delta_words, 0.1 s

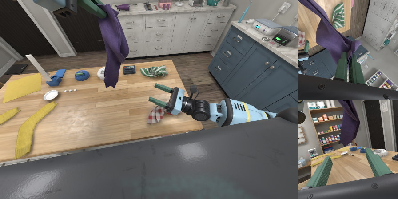R 23 354 286, -93 -17 33, 33 1 94, 70. L -127 88 346, 41 68 61, 7 -69 72, 6. Base. Head -10 55. Camera 1380, 0 82 58, 100 0 0

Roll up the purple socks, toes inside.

R left 5 down 1 away 2 L right 2 down 3 near 1 cw 3 open 1 B500500500
